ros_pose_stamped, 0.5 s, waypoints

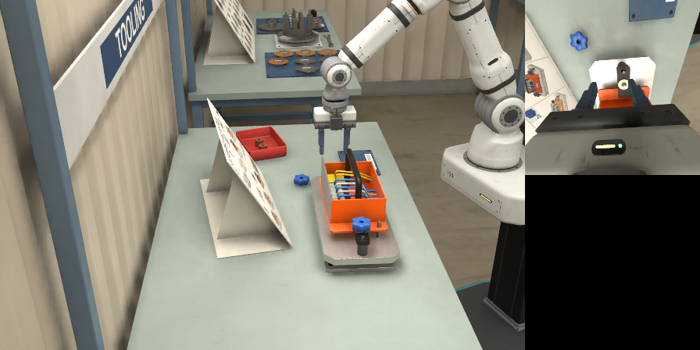R 528 -113 147, 0 0 -100, -94 35 0, 56. Camera 1286 1265 905, -32 -82 -47, -92 38 -3
pose: {position: {x: 0.5279, y: -0.1135, z: 0.1474}, orientation: {x: -0.569, y: 0.823, z: -0.001, w: 0.001}}
gripper: {position: 0.0558}

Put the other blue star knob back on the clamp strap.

pose: {position: {x: 0.5800, y: -0.2125, z: 0.0545}, orientation: {x: -0.568, y: 0.823, z: 0.000, w: 0.001}}
